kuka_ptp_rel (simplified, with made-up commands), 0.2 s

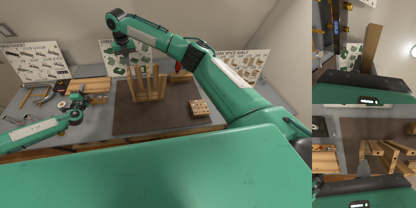R joints 83 -1 -73 60 77 -102 -131, 672 78 305, -4 0 -100, 17 -99 0, 0. L joints 45 70 -84 115 -50 -55 30, 616 370 210, 100 -1 -1, 1 -1 100, 18. Torso joints 791. Base. Head -9 58. Camera 126 -6 706, 52 -8 -85, -15 -99 0

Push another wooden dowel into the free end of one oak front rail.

R: PTP_REL {A1 -0.38, A2 4.94, A3 0.91, A4 4.94, A5 0.36, A6 -1.39, A7 -0.16}
R: GRIP(20.0)
L: PTP_REL {A1 0.02, A2 -0.11, A3 0.00, A4 -0.11, A5 0.04, A6 0.03, A7 -0.04}
L: GRIP(0.0)
